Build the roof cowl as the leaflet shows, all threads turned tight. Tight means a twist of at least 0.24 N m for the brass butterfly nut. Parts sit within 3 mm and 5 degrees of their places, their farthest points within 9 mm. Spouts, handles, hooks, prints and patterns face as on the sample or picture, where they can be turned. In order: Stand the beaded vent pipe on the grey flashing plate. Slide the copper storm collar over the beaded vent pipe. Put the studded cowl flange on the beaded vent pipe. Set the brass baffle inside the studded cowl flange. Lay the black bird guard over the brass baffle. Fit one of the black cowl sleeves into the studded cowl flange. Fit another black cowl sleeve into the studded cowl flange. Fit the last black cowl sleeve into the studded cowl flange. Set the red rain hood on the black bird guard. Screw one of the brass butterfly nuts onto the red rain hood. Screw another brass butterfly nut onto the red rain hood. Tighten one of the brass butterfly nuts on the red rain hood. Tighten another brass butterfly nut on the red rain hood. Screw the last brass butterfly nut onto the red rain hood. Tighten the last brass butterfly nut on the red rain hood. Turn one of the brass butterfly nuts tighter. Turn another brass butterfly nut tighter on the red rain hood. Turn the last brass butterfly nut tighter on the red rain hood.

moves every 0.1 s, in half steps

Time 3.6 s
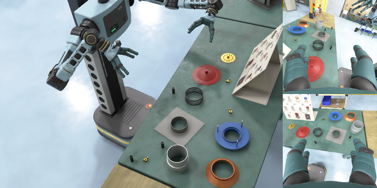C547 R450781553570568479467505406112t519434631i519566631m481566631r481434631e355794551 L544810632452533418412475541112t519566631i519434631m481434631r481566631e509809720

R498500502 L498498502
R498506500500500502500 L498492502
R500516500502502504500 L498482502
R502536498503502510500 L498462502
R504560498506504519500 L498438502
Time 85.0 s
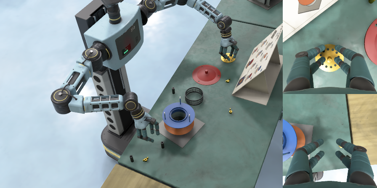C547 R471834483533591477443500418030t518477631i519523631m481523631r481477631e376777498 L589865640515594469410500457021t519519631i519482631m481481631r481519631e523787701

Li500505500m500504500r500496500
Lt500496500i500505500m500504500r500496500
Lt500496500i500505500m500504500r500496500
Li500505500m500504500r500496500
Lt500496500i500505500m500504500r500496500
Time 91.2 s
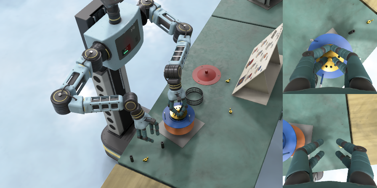C547 R471834482533591477443500418030t518477631i519523631m481523631r481477631e376776498 L505833515506594466401501485000t519508630i519495630m481487631r481513631e518787609

hold
hold
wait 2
L500500504
L500502504
L498506504
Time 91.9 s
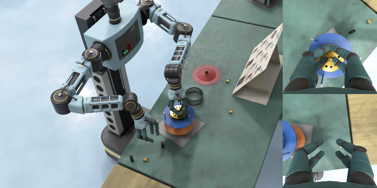C547 R471834482533591477443500418030t518477631i519523631m481523631r481477631e376776498 L505833516506594465401501485000t519508630i519495630m481487631r481513631e518787610

L496508504502500500500
L496510504
L498512504
L498512504
L500512504
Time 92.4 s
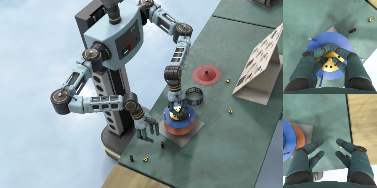C547 R471834482533591477443500418030t518477631i519523631m481523631r481477631e376776498 L505836516506594467401501485000t519508630i519495630m481487631r481513631e518788610

L500512504
L500514504
L498512504
L500510504
hold
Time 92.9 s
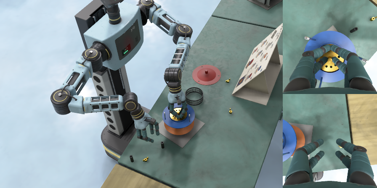C547 R471834482533591477443500418030t518477631i519523631m481523631r481477631e376776498 L505839516506594466401501485000t519508630i519495630m481487631r481513631e517789610

hold
hold
L500500502
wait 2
R507500495 Lt500500499i500501499m500505498r500495498
R516506485 Lt500506500i500493500m500500499r500500499
R531514473 Lt500513501i500485501m500494500r500506500
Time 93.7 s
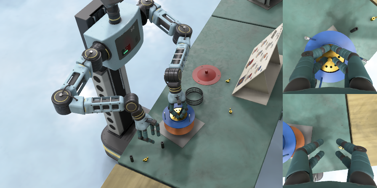C547 R472834481533591477443500418030t518477631i519523631m481523631r481477631e377777497 L505839516506594467401501485003t519511630i519492630m481486631r481514631e517789610

R545524468 L500498502t500513501i500483501m500492500r500508500
R554534483 L500492504i500488501m500493500r500507500
R554540507 L500484504m500496500r500504500
R543544536 L498470504i500499500
R531544555 L499458506t500506500i500494500m500494500r500506500
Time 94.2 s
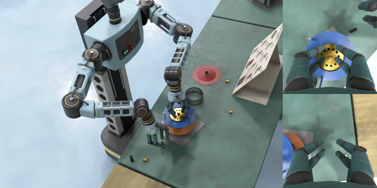C547 R483843480533592477443500418030t518477631i519523631m481523631r481477631e388780494 L505836516506594466401501485029t519523631i519478631m481479631r481521631e518788610

R515540554500498498500 L503450512500498500500t500517500i500482500m500482500r500518500
R508532543 L508448521t500528500i500472500m500471500r500529500
R502520524 L513454533500496500500t500534500i500465500m500464500r500536500
R501510512500500500500 L519464546500494500500t500525500i500470499m500469499r500531499e529500531
R499502506 L524472557500492500500t500516499e536504544
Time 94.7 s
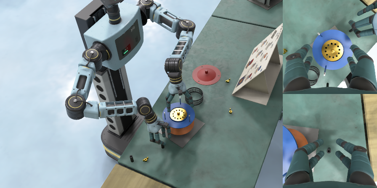C547 R484848487534591477443500418030t518477631i519523631m481523631r481477631e391782494 L507826522507594466402501483106t519562632i519439632m481439632r481561632e522784613

L528478563500492500500
L530482565500492500500
L529484567502492500500
L529490567502492502500
L529494569502492502500
